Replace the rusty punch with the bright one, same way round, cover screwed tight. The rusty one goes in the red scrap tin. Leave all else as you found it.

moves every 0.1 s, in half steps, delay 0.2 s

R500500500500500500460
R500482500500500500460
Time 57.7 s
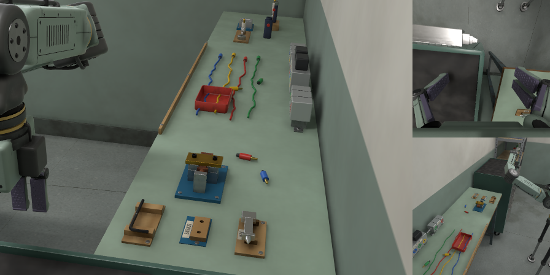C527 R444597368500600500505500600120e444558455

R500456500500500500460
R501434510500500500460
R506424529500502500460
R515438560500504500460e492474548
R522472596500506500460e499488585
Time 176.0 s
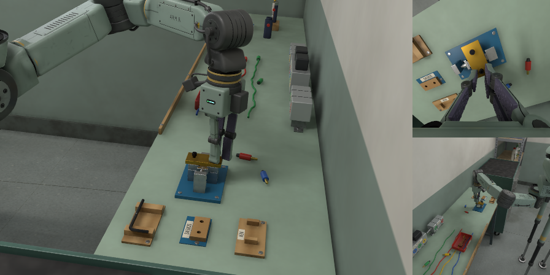C527 R509617470500600500532500595015e449563538

R498500507500382500500e497504505
R497500505500384500500
R497500505500384500500e497500503
R495500504500382500500
R494502502500384500500e498508507
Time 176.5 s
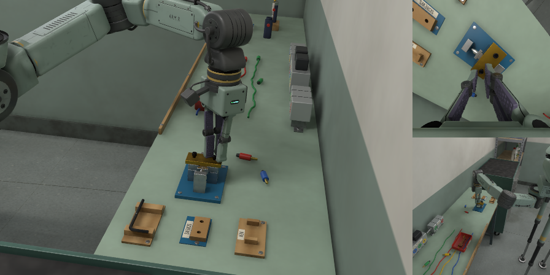C527 R508617472500600500430500572015e448563539

R494500502500384500500
R494500500500392500500
R496498501500434500500
R498500501500478500500
R500500500500496500500
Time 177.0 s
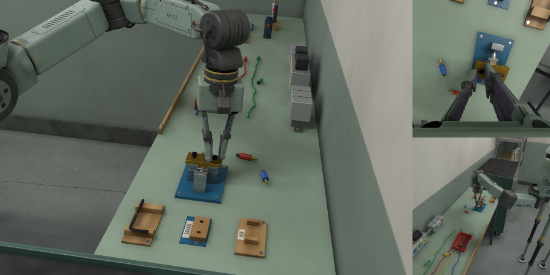C527 R507617472500600500402500478015e446561539

hold
R500500500500500500493
R500500500
hold
hold
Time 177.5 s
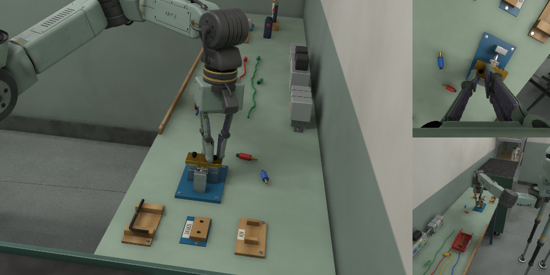C527 R507617472500600500404500474010e446561539

hold
R500500500500500500497
R500500500500508500500
R504498499500550500500
R506498498500594500500e513530503
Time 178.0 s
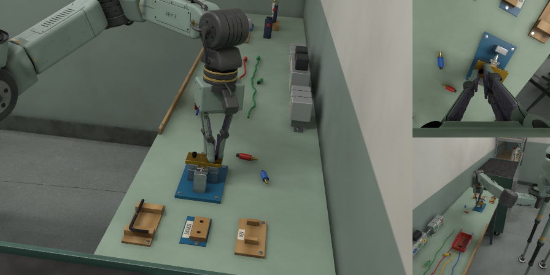C527 R507617472500600500402500480008e446561539

R506498498500612500500
R505498496500616500500e513534503
R505498496498614501500
R505498495498616501500e514530498
R504498493500616500500
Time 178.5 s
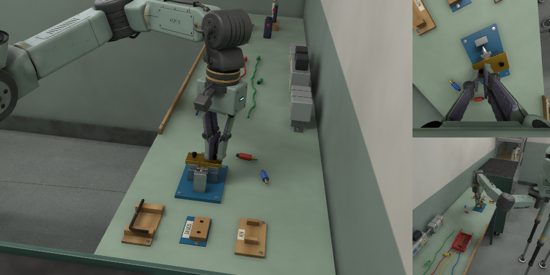C527 R509617472500600500434500575008e450570539

R502498493500616500500e510516497
R500498494498618501500e501494498
R500498494500616500500e501496498
R498498492500618500500e501498498
R496500495500616500500e499494498
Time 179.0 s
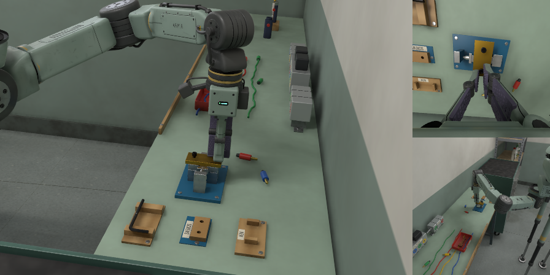C527 R509617470500600500526500596008e453573538

R496500495500616500500e502504499
R495500495500618500500e499510504
R495500497498614501500e495494504
R494500500500616500500e497500503
R494500500500616500500e497500503
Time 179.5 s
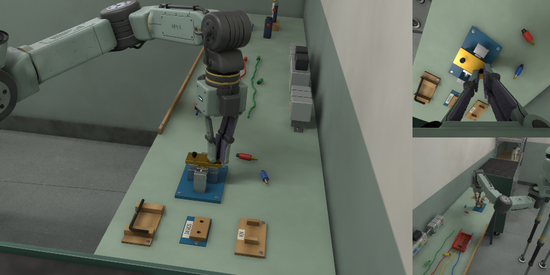C527 R508617469500600500598500522008e452573539

R494500502500618500500e495496504
R495500504500618500500e499504502
R497500503500616500500e495496504
R497500505500616500500e495496504
R499500504500614500500e499510504
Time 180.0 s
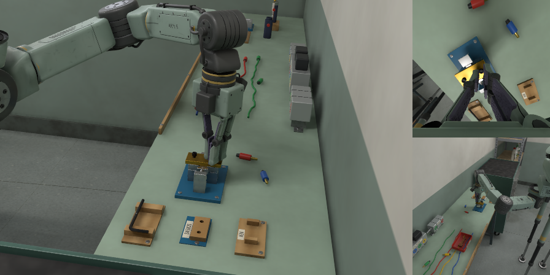C527 R506617469500600500564500423008e451573540

R500500506500616500500e495496504
R502500506500610500500e495496504
R501500504500566500500
R502500499500524500500
hold
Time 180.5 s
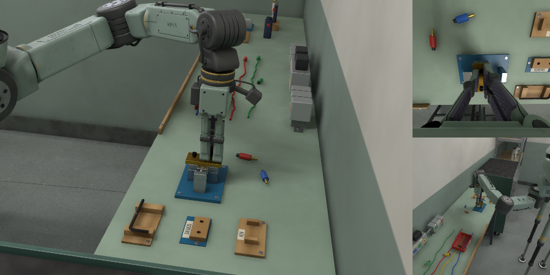C527 R506617471500600500476500403008e451573540

hold
R502500499500500500507
hold
hold
hold
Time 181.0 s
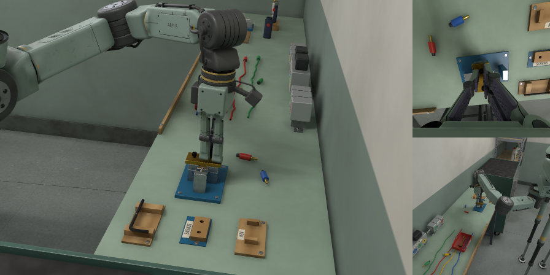C527 R506617471500600500473500404013e451573540

R498500501500490500500
R499500498500450500500e494482500
R500500494500408500500
R500498494500388500500e492466494
R502498493500384500500
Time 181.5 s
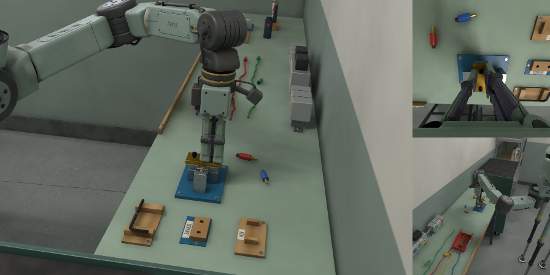C527 R506617470500600500509500400015e450571540

R503500497500384500500e492462492
R505500495500384500500
R505498496500386500500e501492496
R505500496500382500500
R506502500500382500500e502504499
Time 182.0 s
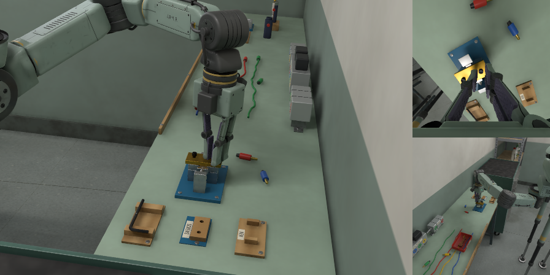C527 R507617469500600500592500461015e449563538

R506498500500384500500
R505500503500382500500e502500499
R505500505500384500500e502506501
R505500505500384500500
R504500505500382500500e498500501
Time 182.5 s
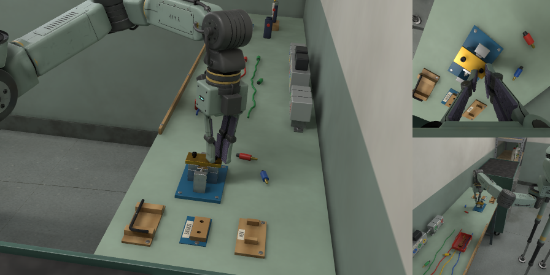C527 R508617469500600500577500564015e449563538

R502498506500382500500
R502500506500384500500e499502502
R500500506500382500500e499504504
R497500505500384500500
R497500505500386500500e497502503
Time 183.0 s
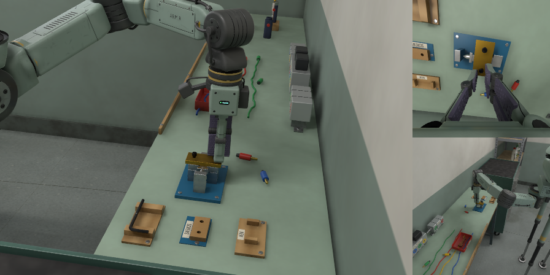C527 R509617471500600500477500597015e449563538

R497500503500382500500
R495500504500384500500e497506505
R493498504500384500500
R494500502500384500500
R496500501500392500500
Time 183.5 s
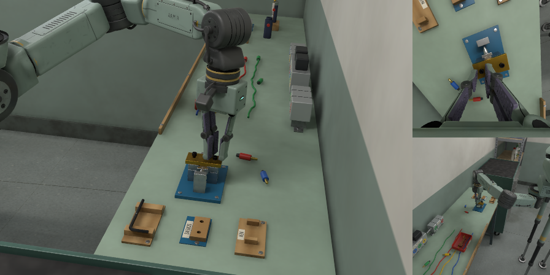C527 R508617472500600500403500526015e447562539

R496500501500432500500e496494501
hold
hold
hold
R499500498500500500493
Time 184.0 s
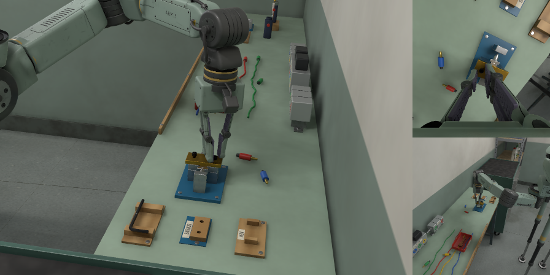C527 R507617472500600500403500474015e446560539

hold
hold
hold
hold
R500500500500500500497
R500500500500508500500
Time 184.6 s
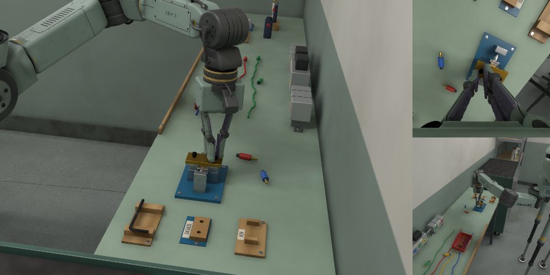C527 R507617472500600500403500474008e446560539

R502500499500548500500
R506500498500592500500e512532505
R506500498500612500500
R508500498500616500500e515534502
R507500496500618500500e515532500
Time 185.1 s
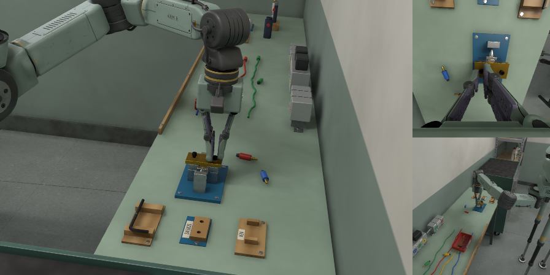C527 R508617472500600500408500540008e449566539

R505500495500618500500e514530498
R505500495500618500500
R504500493498616501500e508520500
R502500493498616501500e501494498
R500500492499616498500
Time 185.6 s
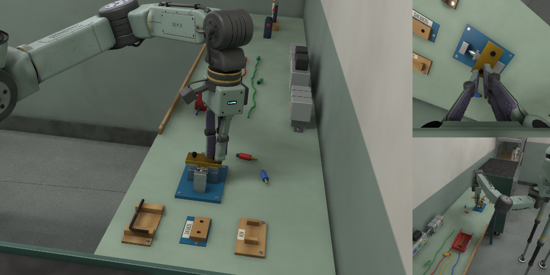C527 R509617471500600500483500599008e452573539

R500500492499616498500e506512498
R498500492500618500500e499494498
R496500495500616500500e499494498
R496500495500614500500e502504499
R495500495498618501500e496494501
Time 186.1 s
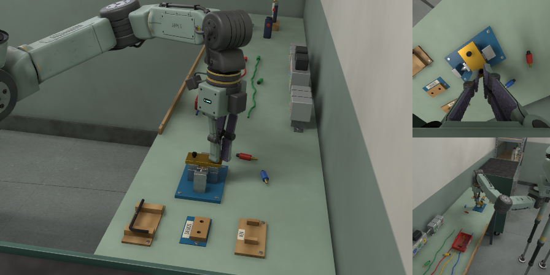C527 R508617469500600500579500561008e453573538

R495500497498618501500e497500503
R495500497500618500500e499502502
R494500500500618500500e495496504
R494500502500614500500e499504502
R496500501500616500500e495502505
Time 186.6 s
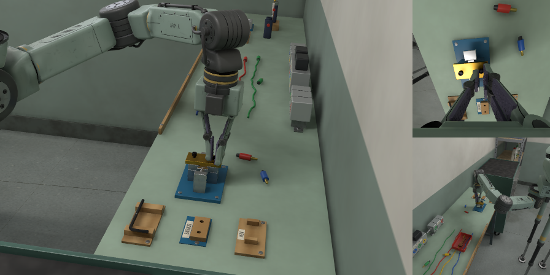C527 R507617469500600500590500457008e452572539

R497500503498614501500e495496504
R497500503498616501500e497508505
R499500504500618500500e497500503
R499500504500610500500e495494504
R501500502500570500500
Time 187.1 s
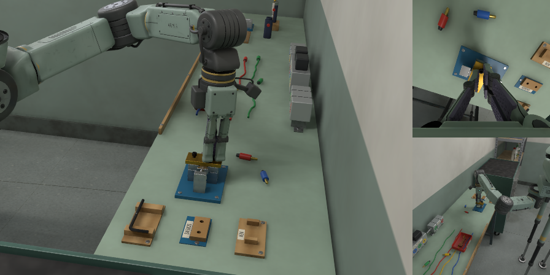C527 R506617470500600500505500400008e451573540

R500500500500524500500
hold
hold
R499500498498498501507
hold
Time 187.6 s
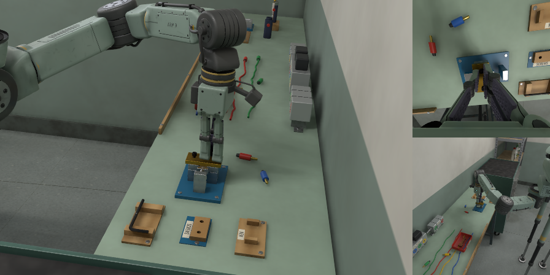C527 R506617471500600500473501404008e451573540

hold
hold
R501500502500492500500
R499500498500452500500e495482497
R501500496500408500500
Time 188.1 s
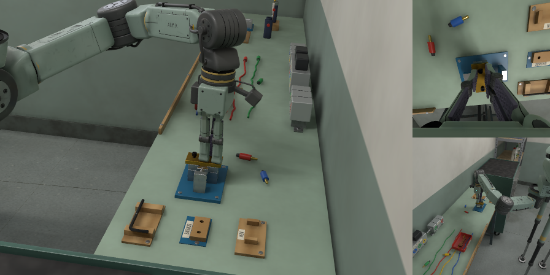C527 R506617471500600500476500403015e451573540

R500500494500388500500e492466494
R502498493500382500500
R503500495500384500500e492462492
R505500496500384500500
R506500498500386500500e503494495
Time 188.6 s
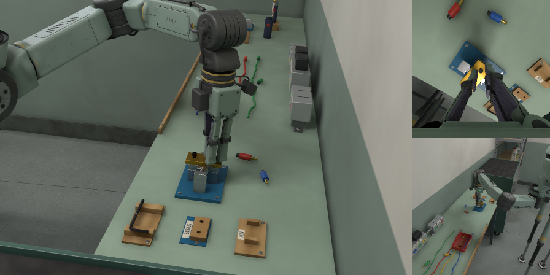C527 R506617469500600500568500427015e449564539

R505500496500382500500
R506500498500382500500e506508498
R506498500500382500500
R505500503498384501500e499496498
R505500505500382500500e500498500
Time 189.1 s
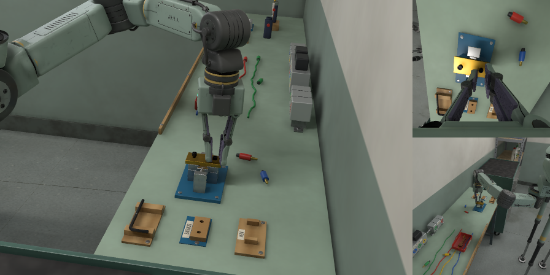C527 R508617469500600500597500525015e449563537

R505500505500386500500
R504500505500382500500e501506502
R502500506500384500500
R502500506500384500500e499508504
R500498506500386500500
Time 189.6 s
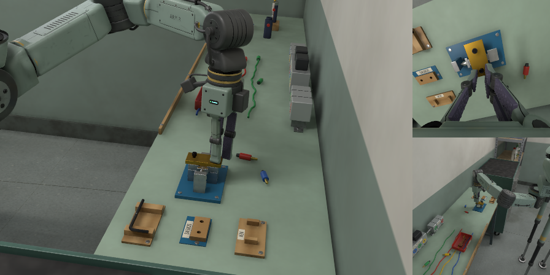C527 R509617470500600500521500598015e449563538

R497500505500384500500e495502505
R497500505500382500500
R497500505500382500500e495498504
R495500504500384500500e497506505
R494500502500384500500
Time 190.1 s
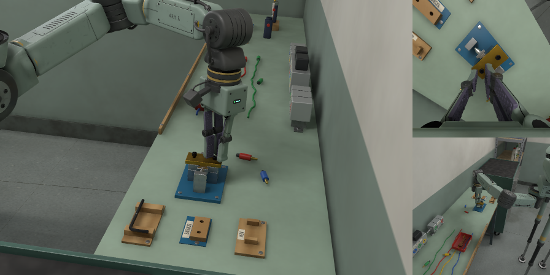C527 R508617472500600500423500564015e448562538

R494500502500382500500
R494498502500392500500e495496504
R496500501500434500500
R498502501500474500500
hold
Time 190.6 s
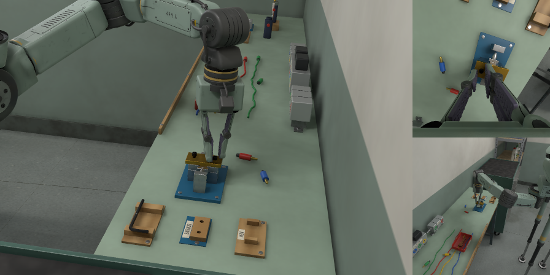C527 R507617472500600500403500475015e447562539

hold
R502500499500500500493
hold
hold
hold
R500498500500508500500
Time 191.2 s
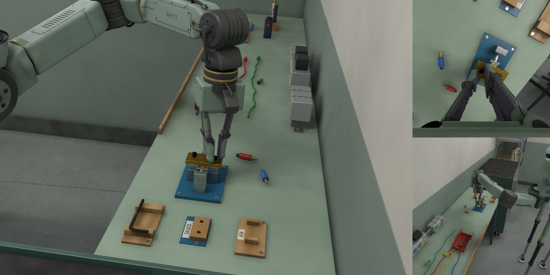C527 R507617472500600500403500474008e447561539

R502498501500548500500
R504498501500590500497
R506498500498610501506e515536502
R508500498498610501500
R507500496499614498500e514528498
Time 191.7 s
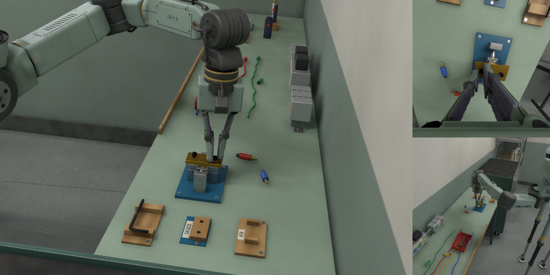C527 R508617472500600500402500519008e449567540

R507500496499614498500e512526499
R505500495499614498500e512522497
R505500495499612498500e501498498
R502500493499612498500e503494495
R502500493499614498500
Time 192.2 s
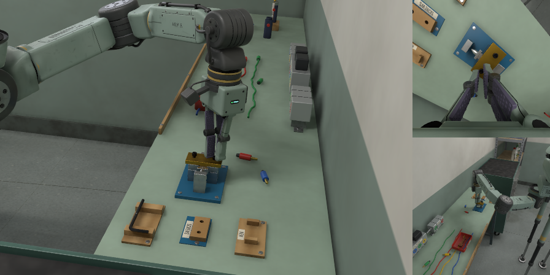C527 R509617471500600500468500595008e452572539

R500500492500614500500e501496498
R500500492500616500500e499492498
R498500494499614498500e505506496
R498500494499612498500e498496501
R496500495500614500500e496492501
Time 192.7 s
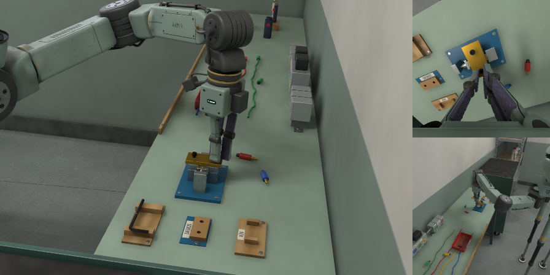C527 R508617470500600500568500574008e453574538

R495500495500616500500e501506502
R495500497498612501500e495496504
R496500499498612501500e495496504
R496500499500614500500e497506505
R496500501499612498500e495496504
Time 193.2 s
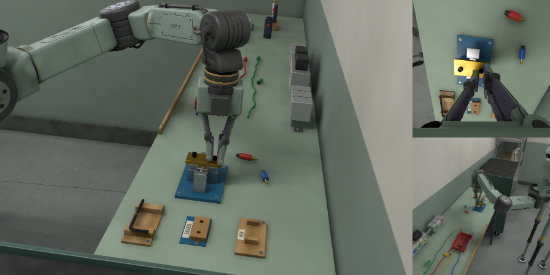C527 R507617469500600500597500476008e452573539

R496500501500612500500e493498506
R497500503500606500500
R498500501498568501500
R498500499498526501500
hold
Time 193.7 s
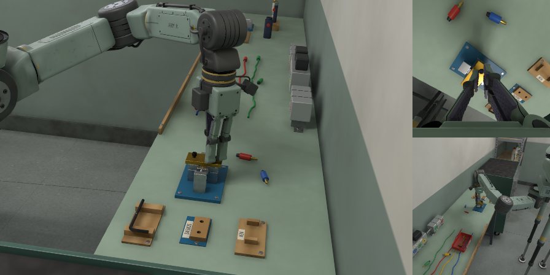C527 R506617470501600500534500406009e452575540

hold
R500500500500500500500
hold
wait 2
R499500498500500500510
R499500498500500500506
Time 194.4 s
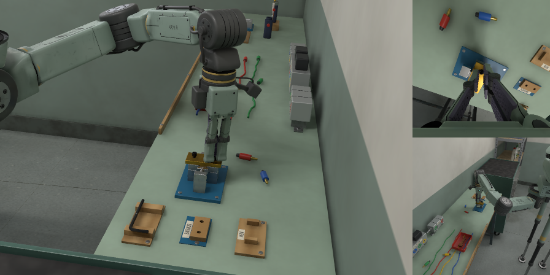C527 R506617470501600500529500404008e452575540

hold
hold
R498494501500496500500
R496484499501486502500e491468498
R494478500501466502500e484446496
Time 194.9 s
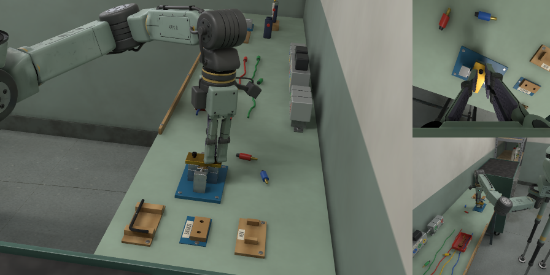C527 R506617470501600500530500405015e452575540

R494486502500430500500e479450500
R492496502498402501500e486474502
R492500502498392501500
R492500502500392500500
R493500504500390500500e481466499
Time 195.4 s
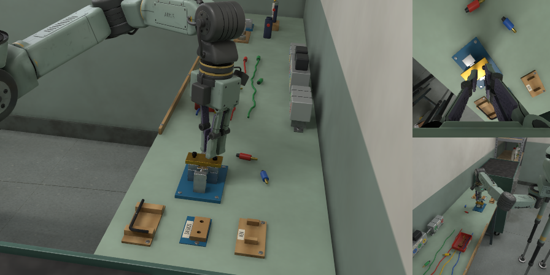C527 R504614470500600500589500454015e448565540

R492500502500390500500e485474500
R492500502500390500500e495502505
R492500502500392500500e495504505
R493500504500388500500e495504505
R493500504500392500500e495500504
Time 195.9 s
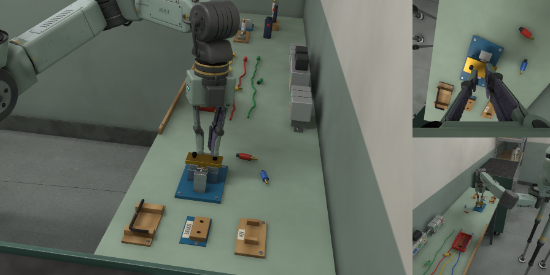C527 R502614471501600500585499552015e445562541

R492500502498390501500e495502505
R492500502498392501500e495502505
R492500502500390500500e494494502
R492500502501390502500e495500504
R493500504498390501500e493498504
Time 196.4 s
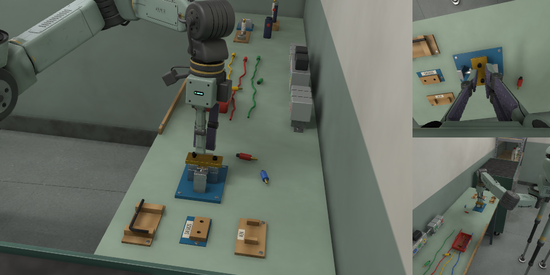C527 R500614472501600500510500600015e443561542

R493500504500392500500e495504505
R493500504500390500500e495500504
R492500502500390500500e497506505
R492500502500390500500
R492500502498392501500e493498504
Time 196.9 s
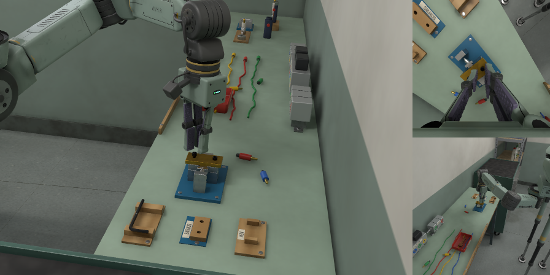C527 R498614473500600500419500559015e442562543

R492500502500390500500e492494502
R495504504500406500500e489484499
R497514503500440500500
R498518501500472500500
R498512501
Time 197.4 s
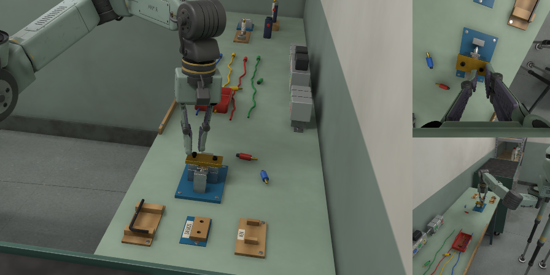C527 R496616474500600500403500476015e439559544

hold
R500500500
hold
R502500499498500501493
hold
R500500500500500500500
